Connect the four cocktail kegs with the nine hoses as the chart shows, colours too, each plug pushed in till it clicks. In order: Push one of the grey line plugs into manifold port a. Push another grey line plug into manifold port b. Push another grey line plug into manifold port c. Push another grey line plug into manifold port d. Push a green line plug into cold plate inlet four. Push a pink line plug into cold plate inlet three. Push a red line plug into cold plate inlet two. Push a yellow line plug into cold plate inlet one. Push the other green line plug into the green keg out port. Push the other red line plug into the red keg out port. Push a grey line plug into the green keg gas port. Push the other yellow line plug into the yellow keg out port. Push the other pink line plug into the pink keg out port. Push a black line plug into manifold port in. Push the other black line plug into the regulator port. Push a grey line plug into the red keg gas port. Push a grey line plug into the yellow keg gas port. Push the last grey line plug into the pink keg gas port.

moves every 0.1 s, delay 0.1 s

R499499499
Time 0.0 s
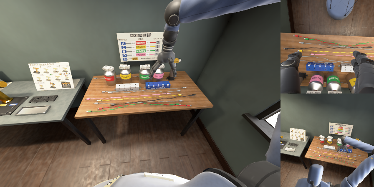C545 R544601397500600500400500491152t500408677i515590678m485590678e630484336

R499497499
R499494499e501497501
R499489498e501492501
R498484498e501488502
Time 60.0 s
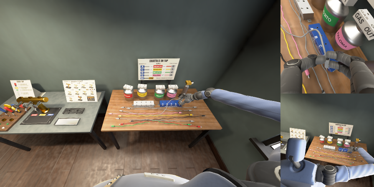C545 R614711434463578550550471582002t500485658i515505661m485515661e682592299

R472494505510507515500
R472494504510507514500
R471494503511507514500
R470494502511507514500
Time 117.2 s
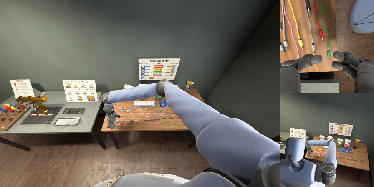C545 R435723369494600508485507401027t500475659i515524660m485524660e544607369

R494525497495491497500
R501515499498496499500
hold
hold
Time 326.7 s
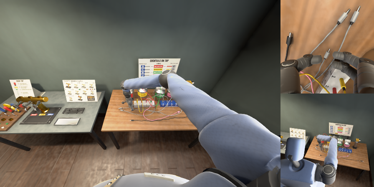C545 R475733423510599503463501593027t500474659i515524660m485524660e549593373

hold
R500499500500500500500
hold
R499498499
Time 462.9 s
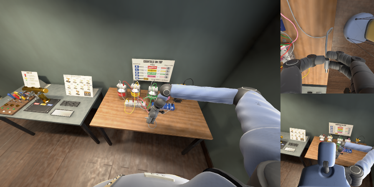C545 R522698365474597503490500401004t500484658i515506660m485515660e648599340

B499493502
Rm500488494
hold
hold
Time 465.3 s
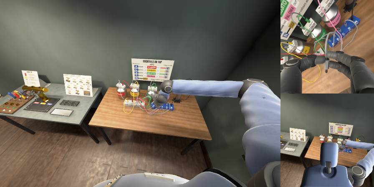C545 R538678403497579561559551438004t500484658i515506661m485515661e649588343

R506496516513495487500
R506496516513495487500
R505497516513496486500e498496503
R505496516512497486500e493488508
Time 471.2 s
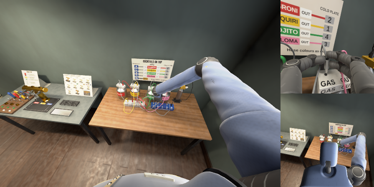C545 R572680470540505592591489461004t500484658i515506662m485515661e599572372

R499503499
R499504499
R499504498500500501500
R499504498
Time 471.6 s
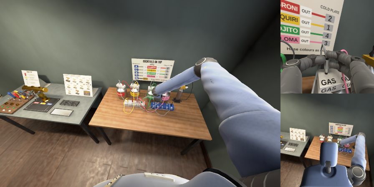C545 R572682471540505592591489461004t500484658i515506662m485515661e598572373

R499504498
R501503497
R502502496
R502503497t500514493i500487492m500487493
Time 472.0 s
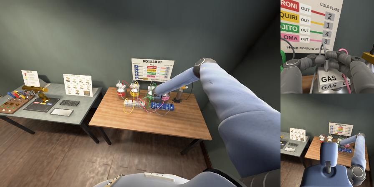C545 R572684470540506592592490461004t500484658i515506662m485515661e597574373

R501505497t500515491i500486490m500486492
R501507497t500517490i500485489m500484491
R500508498
R500510498
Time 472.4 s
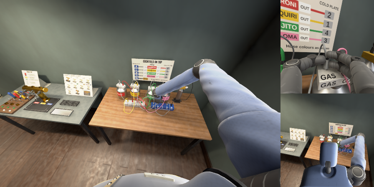C545 R573686470540505592592490461004t500484658i515506662m485514661e597575373

R500512498
Ri500484490
hold
R499503498
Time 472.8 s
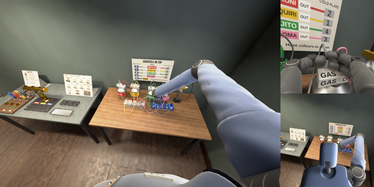C544 R573687471540506592592490461003t500484658i515506661m485514661e595576374

R499499498
hold
R499499498
hold
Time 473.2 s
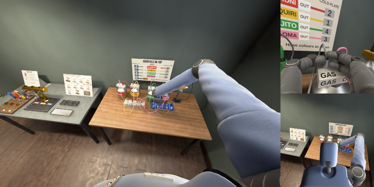C545 R573687470540506592592490461003t500484658i515506662m485514661e596575373

hold
R499499497t500514492i500487491m500487493
Rt500505497i500499496m500496496
Rt500494501i500511499m500507499
R498499496t500490502i500518499m500510499
R495495490t500489502i500516498m500511500
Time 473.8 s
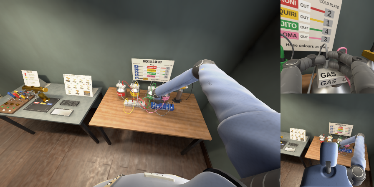C545 R573687470540506592592490461008t500483658i515511662m485515660e596575373

R492490483t500493500i500511499m500510501
R490486476t500498499m500507500
R487483470t500501499i500501500m500503500
R486481467500500501500i500498500m500499500
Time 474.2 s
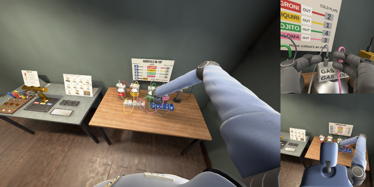C545 R570684463540506592592490461031t500473659i515526660m485526660e604578370

R486481466499500502500i500498500m500497500
R486482465499499503500
R486483465499499503500
R486484465498500504500
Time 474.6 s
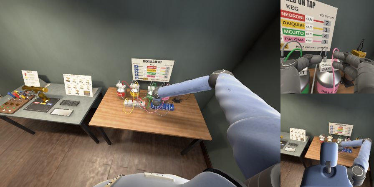C545 R565676450540510591592492461028t500474658i515524660m485525660e622587361

R487485464497500504500
R488484463498499504500e525517478
R487484463498499504500e522516479
R487484464498500504500e520518478
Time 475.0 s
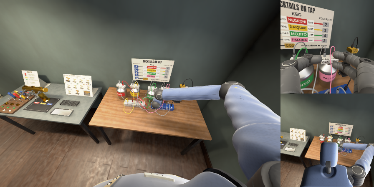C545 R561671437539517590592495461028t500474658i515524660m485525660e637599349

R487485465498500503500
R488486468499499503500
R491489474499499502500
R494492485500500501500
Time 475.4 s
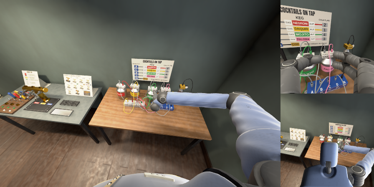C545 R556665420538524589592499461028t500474658i515524660m485525660e645609339

hold
hold
hold
hold
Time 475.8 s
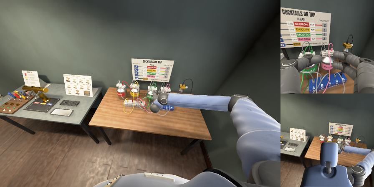C545 R555663417538525589592500461028t500474658i515524660m485525660e646611337

hold
hold
hold
hold
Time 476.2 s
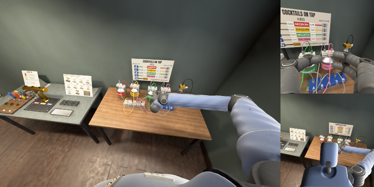C545 R555663417538524589592500461028t500474658i515524660m485525660e646611337

hold
hold
hold
hold
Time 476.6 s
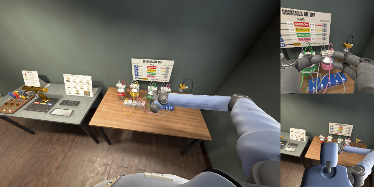C545 R555663417538524589592500461028t500474658i515524660m485525660e646611337

done
